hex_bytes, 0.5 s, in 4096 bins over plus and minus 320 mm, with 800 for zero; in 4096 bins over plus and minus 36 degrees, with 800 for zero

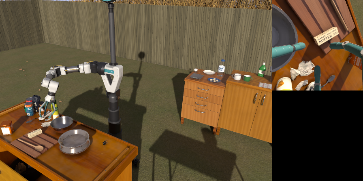R -798 1000 1588, -35 92 -21, -94 -32 13, 64, tips 0 -39 199, 33 19 199, -33 19 199. Base. Camera 2081, 0 42 91, 100 -1 0

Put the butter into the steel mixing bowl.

8AF8AE9168096E5C42A21800800800800800800800800800800800800
